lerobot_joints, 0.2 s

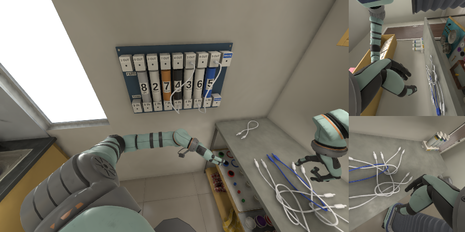R joints 107 37 -116 71 -94 98 -57, 539 -165 1087, 9 30 -95, -32 -90 -31, 27, tips 13 12 104, 13 66 106, 6 37 62. L joints 24 53 -38 107 -62 41 47, 427 104 1027, 57 -60 -56, 39 80 -45, 25, tips 13 -20 104, 18 -59 105, 4 -58 105. Torso joints 363. Base. Head 40 36. Camera 75 58 1508, 60 52 -61, 64 -77 -2
{"right_j1.pos": 107.1, "right_j2.pos": 36.8, "right_j3.pos": -115.6, "right_j4.pos": 70.6, "right_j5.pos": -94.4, "right_j6.pos": 98.3, "right_j7.pos": -57.1, "right_grip.pos": 33, "right_thumb_x.pos": 13.0, "right_thumb_y.pos": 12.1, "right_thumb_z.pos": 104.3, "right_index_x.pos": 12.9, "right_index_y.pos": 66.4, "right_index_z.pos": 105.6, "right_middle_x.pos": 5.6, "right_middle_y.pos": 36.8, "right_middle_z.pos": 61.8, "left_j1.pos": 23.5, "left_j2.pos": 53.1, "left_j3.pos": -37.9, "left_j4.pos": 106.6, "left_j5.pos": -61.9, "left_j6.pos": 41.3, "left_j7.pos": 47.3, "left_grip.pos": 31, "left_thumb_x.pos": 12.7, "left_thumb_y.pos": -20.5, "left_thumb_z.pos": 104.4, "left_index_x.pos": 18.0, "left_index_y.pos": -58.5, "left_index_z.pos": 105.4, "left_middle_x.pos": 3.6, "left_middle_y.pos": -58.3, "left_middle_z.pos": 105.2, "t1.pos": 363.1, "forward.pos": 0.0, "left.pos": 0.0, "turn_left.pos": 0.0, "pan.pos": 40.0, "tilt.pos": 36.0}

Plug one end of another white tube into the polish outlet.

{"right_j1.pos": 100.0, "right_j2.pos": 42.3, "right_j3.pos": -110.9, "right_j4.pos": 76.0, "right_j5.pos": -80.5, "right_j6.pos": 82.0, "right_j7.pos": -38.9, "right_grip.pos": 34, "right_thumb_x.pos": 12.9, "right_thumb_y.pos": 12.1, "right_thumb_z.pos": 104.3, "right_index_x.pos": 12.9, "right_index_y.pos": 66.4, "right_index_z.pos": 105.6, "right_middle_x.pos": 5.6, "right_middle_y.pos": 36.8, "right_middle_z.pos": 61.9, "left_j1.pos": 23.5, "left_j2.pos": 53.0, "left_j3.pos": -37.9, "left_j4.pos": 106.6, "left_j5.pos": -61.9, "left_j6.pos": 41.3, "left_j7.pos": 47.2, "left_grip.pos": 32, "left_thumb_x.pos": 12.9, "left_thumb_y.pos": -19.5, "left_thumb_z.pos": 104.4, "left_index_x.pos": 18.1, "left_index_y.pos": -58.3, "left_index_z.pos": 105.4, "left_middle_x.pos": 3.7, "left_middle_y.pos": -58.2, "left_middle_z.pos": 105.1, "t1.pos": 364.1, "forward.pos": 0.0, "left.pos": 0.1, "turn_left.pos": 0.0, "pan.pos": 40.0, "tilt.pos": 36.2}
